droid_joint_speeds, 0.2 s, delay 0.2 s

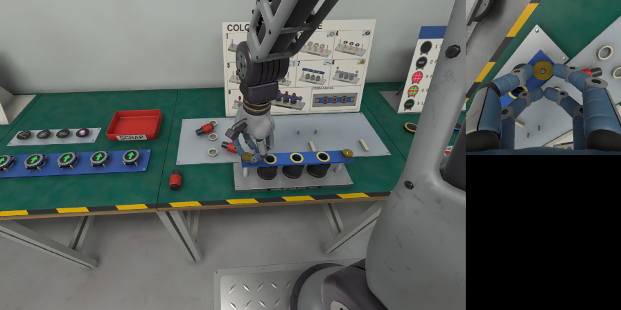R joints -16 16 132 0 32 -28, 662 110 108, 0 0 -100, 71 70 0, 22, tips 18 -19 146, 18 19 146, -18 7 142, -18 -7 142. Torso joints 384. Base. Head -4 51. Camera 298 185 546, 63 -4 -78, -7 -100 0

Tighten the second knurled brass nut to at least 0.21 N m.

[-0.03, -0.06, 0.10, 0.00, -0.05, 2.26, 0.94, 0.000, 0.000, 0.000, 0.000, 0.000, 0.000, 0.000, 0.000, 0.000, 0.000, 0.000, 0.000, 0.000, 0.000, 0.000, 0.00, 0.00, 0.00]
